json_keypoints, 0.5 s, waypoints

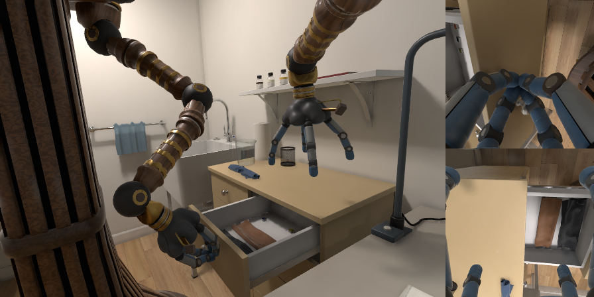R 547 -332 326, 10 0 -99, -70 71 -7, 195, tips 0 -110 178, 110 0 178, 0 110 178, -110 0 178. L 235 -245 85, 65 0 -76, -54 -71 -46, 1, tips 0 10 179, 13 0 180, 0 -10 180, -12 0 180. Base. Camera 0 -781 494, 48 86 -18, 86 -50 -7
{"right": {"points": [535.1, -331.8, 445.0, 622.4, -408.7, 333.4, 471.7, -255.6, 317.8], "thumb": [0.0, -110.3, 178.3], "index": [110.0, -0.5, 178.3], "middle": [-0.1, 109.9, 178.4], "ring": [-110.1, -0.1, 178.5]}, "left": {"points": [156.8, -244.6, 176.7, 229.1, -252.3, 80.7, 240.2, -237.8, 90.1], "thumb": [0.0, 9.9, 179.1], "index": [12.6, -0.1, 179.6], "middle": [0.2, -10.2, 180.0], "ring": [-12.4, -0.5, 179.6]}, "base": [0.0, 0.0, 0.000]}

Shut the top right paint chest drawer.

{"right": {"points": [534.9, -331.8, 445.1, 622.3, -408.7, 333.5, 471.6, -255.6, 317.9], "thumb": [0.0, -110.5, 178.2], "index": [109.9, -0.5, 178.4], "middle": [-0.1, 109.8, 178.5], "ring": [-109.9, -0.2, 178.6]}, "left": {"points": [165.9, -244.8, 155.3, 243.0, -251.8, 63.0, 253.4, -237.7, 72.8], "thumb": [0.0, 5.3, 176.6], "index": [7.6, -0.1, 176.6], "middle": [-0.7, -3.4, 176.3], "ring": [-7.4, -0.4, 176.6]}}
